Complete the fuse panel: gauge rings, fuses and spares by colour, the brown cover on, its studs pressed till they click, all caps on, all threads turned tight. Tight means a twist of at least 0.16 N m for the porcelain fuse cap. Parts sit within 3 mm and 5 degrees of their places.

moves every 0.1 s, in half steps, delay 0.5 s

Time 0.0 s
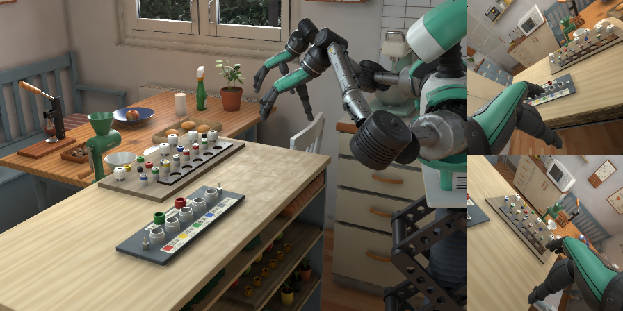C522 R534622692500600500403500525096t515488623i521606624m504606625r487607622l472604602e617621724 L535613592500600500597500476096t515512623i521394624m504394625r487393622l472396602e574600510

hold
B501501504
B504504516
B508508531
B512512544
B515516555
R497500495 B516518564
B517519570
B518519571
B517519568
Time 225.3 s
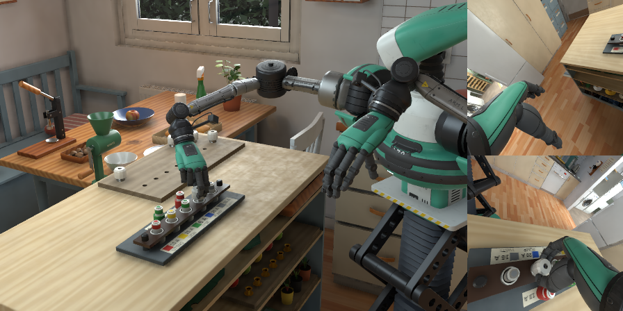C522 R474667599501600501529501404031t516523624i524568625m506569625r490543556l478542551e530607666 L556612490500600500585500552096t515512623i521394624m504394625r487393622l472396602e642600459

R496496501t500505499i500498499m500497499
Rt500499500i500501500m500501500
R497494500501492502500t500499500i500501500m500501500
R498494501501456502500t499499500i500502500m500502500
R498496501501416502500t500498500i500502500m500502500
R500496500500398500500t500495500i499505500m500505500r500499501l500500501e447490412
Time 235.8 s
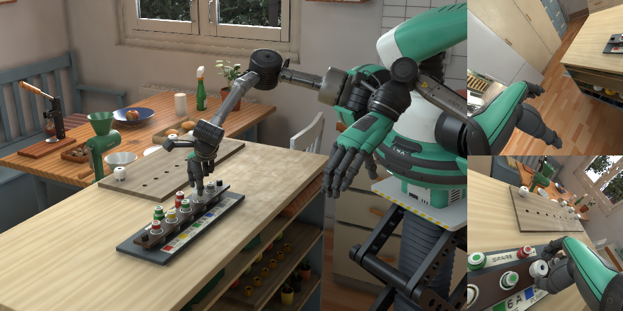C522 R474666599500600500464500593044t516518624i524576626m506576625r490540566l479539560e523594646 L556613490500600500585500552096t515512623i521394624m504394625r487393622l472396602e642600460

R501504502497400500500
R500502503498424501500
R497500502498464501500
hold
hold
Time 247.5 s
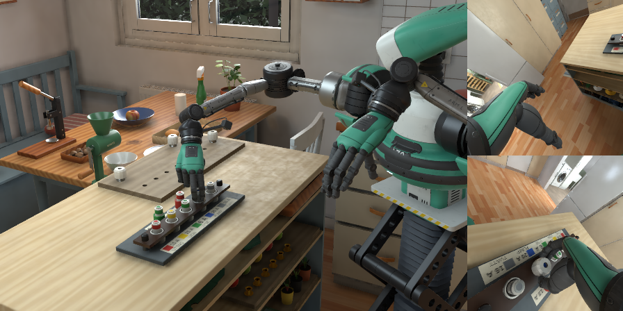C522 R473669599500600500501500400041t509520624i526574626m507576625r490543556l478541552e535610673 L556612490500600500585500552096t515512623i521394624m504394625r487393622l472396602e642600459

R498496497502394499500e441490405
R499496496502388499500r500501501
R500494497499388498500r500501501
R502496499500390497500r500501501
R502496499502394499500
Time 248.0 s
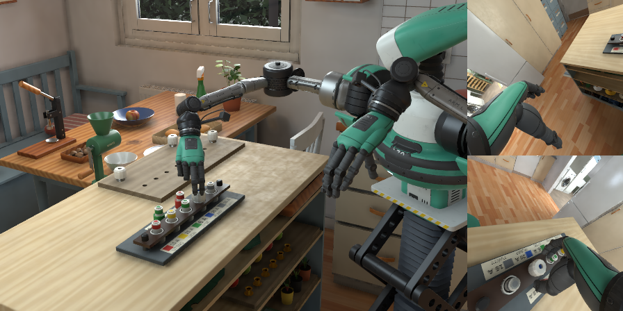C522 R474663600500600500515500401057t514511624i524583626m506583625r490539563l478539558e534609671 L556612490500600500585500552096t515512623i521394624m504394625r487393622l472396602e642600459

R502496499502398499500r500500501e489484418
R500490513502424499500e496468451
R496484531502456499500e504464485
R491484554502470499500e506468505
R487484572501466502500e507466520
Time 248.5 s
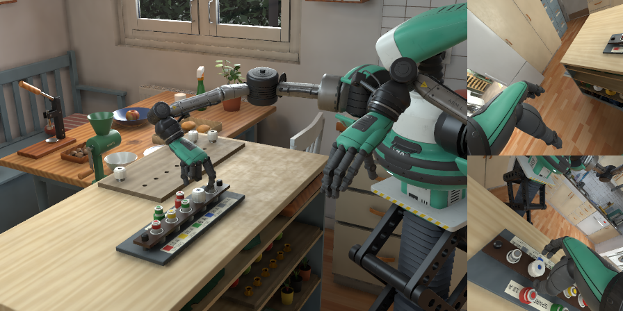C522 R473662599500600499592500461057t515511624i524582626m506583625r490540565l478539559e521608644 L556612490500600500585500552096t515512623i521394624m504394625r487393622l472396602e642600459

R485488589501464502500e510468530 Le499498498
R483490600502464499500e510476537 Le499500498
R482490606502464499500e510486540
R482494606502464499500
R482496606502464499500
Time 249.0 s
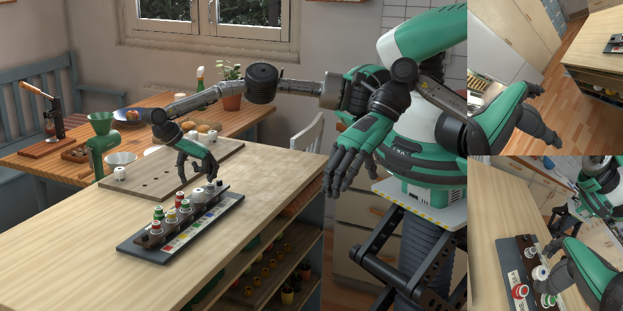C522 R472659608500600499597500524057t515511624i524582626m506583625r490540566l478539559e520599636 L556612490500600500585500552096t515512623i521394624m504394625r487393622l472396602e642600460

R481494607501464502500e516502555
R482498609501462502500e520512560
R482500606501462502500e520516557
R482502606501464502500e521520554
R479500606501464502500e524520552
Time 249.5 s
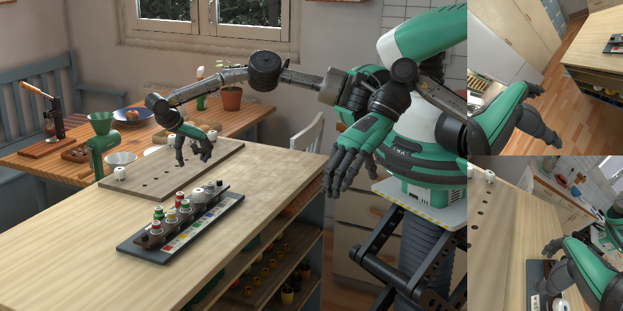C522 R468657632501600499585500553057t515511624i524582626m506583625r490540566l478539559e523596645 L556613490500600500585500552096t515512623i521394624m504394625r487393622l472396602e642601459

R479502606503464500500e522522546
R481502607503464500500e524520542
R482504609501464502500e527520542
R481506607501464502500e526520538
R481506607501464502500e520520533
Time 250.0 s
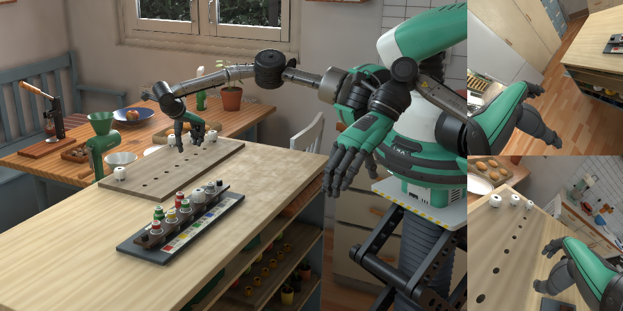C522 R463657662500600499562500579057t515511624i524582626m506583625r490540566l478539559e528598660 L556612490500600500585500552096t515512623i521394624m504394625r487393622l472396602e642600459

R481510607501464502500
R479512606501462502500
R479514606502462503500
R482518596502464503500
R486520578500464503500
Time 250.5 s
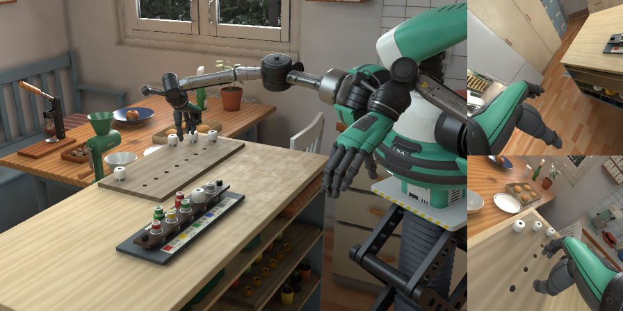C522 R458658691501600499532500595057t515511624i524582626m506583625r490540566l478539559e534604671 L556612490500600500585500552096t515512623i521394624m504394625r487393622l472396602e642600459

R489520556500468503500
R492518536502476503500
R494512519502486503500
hold
hold
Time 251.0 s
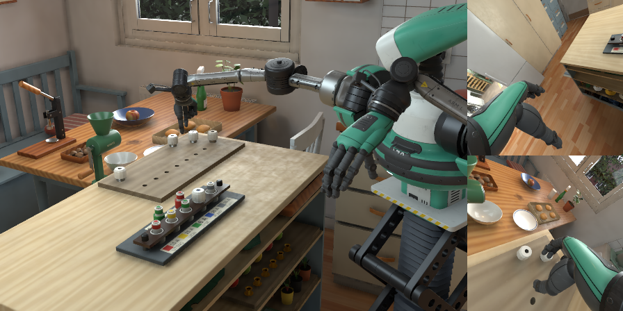C522 R453662719501600500497500600057t515511624i524582626m506583625r490540566l478539559e537608675 L556612490500600500585500552096t515512623i521394624m504394625r487393622l472396602e642601459

hold
hold
hold
hold
R499498498
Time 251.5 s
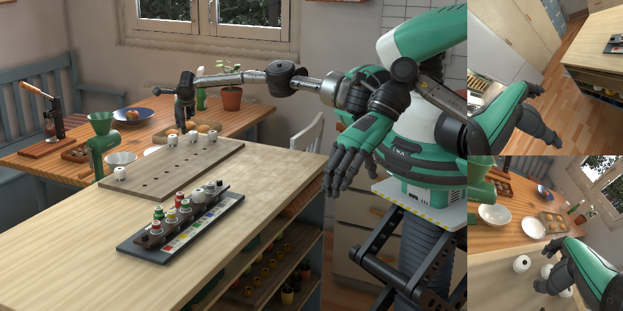C522 R452666728501600500478500598057t515511624i524582626m506583625r490540566l478539559e538610676 L556612490500600500585500552096t515512623i521394624m504394625r487393622l472396602e642601459

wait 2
R502500499
hold
B498499502
B492495508
B482488516
B473482525
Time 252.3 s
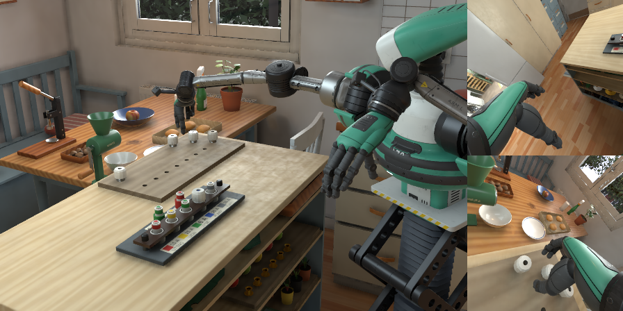C522 R451666727500600500479500598057t515511624i524582626m506583625r490540566l478539559e538610676 L556612490500600500585500552096t515512623i521394624m504394625r487393622l472396602e642601459

B468478530
B466477532
B468479530
B474483525
B483489516
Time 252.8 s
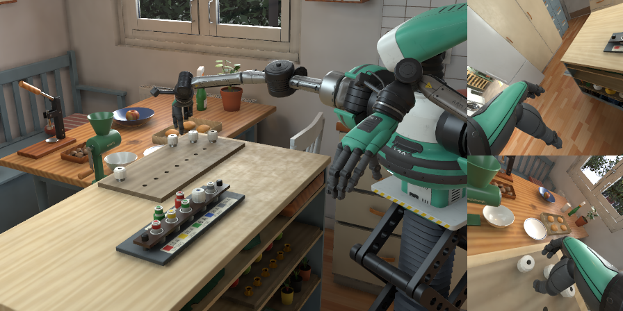C522 R449666725500600501476499597057t515511624i524582626m506583625r490540566l478539559e538610678 L560613491500600500584500554096t515512623i521394624m504394625r487393622l472396602e647601464

hold
hold
hold
hold
hold
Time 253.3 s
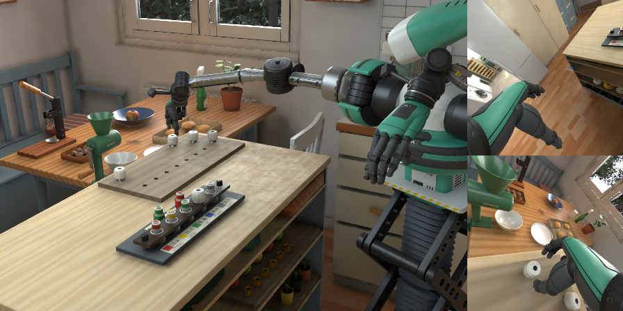C522 R444666725500600500466500594057t515511624i524582626m506583625r490540566l478539559e536610686 L579612505500600499578501563096t515512623i521394624m504394625r487393622l472396602e668601485

hold
hold
hold
hold
hold
